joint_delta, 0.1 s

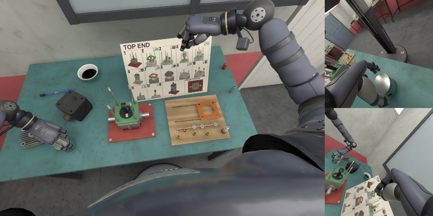R joints 22 51 -11 114 93 -62 -32, 500 -202 353, 21 37 -91, 45 78 42, 0, tips 7 45 123, 18 47 124, 6 43 74, -10 40 66, -22 39 59. L joints 38 56 -62 74 101 -86 -125, 396 365 68, 0 0 -100, 67 74 0, 80, tips 15 1 124, 23 -94 125, 6 -94 125, -10 -40 66, -21 -39 60. Torso joints 769. Base. Head -16 63. Camera 111 -17 732, 43 -12 -89, -27 -96 0

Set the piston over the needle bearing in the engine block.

Rt508498501i499503501m500500500r500500500l500500500 L495490498483495507489499t500500500m500500500r500500500l500500500 B500500500 E500500
